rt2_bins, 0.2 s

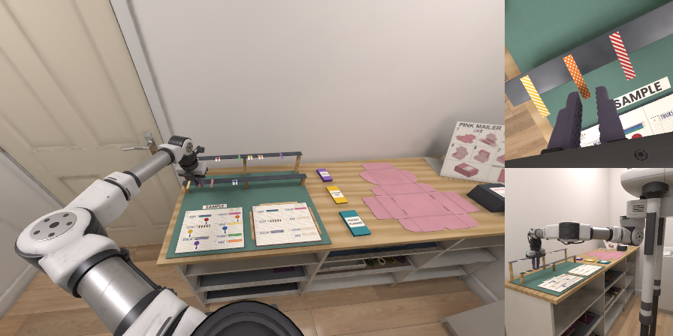R 815 195 950, 18 -6 -98, -19 -98 2, 17. Base. Camera 256 -6 1477, 78 -5 -63, -7 -100 0

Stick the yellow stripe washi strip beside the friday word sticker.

0 135 156 127 129 126 154 216 128 128 128
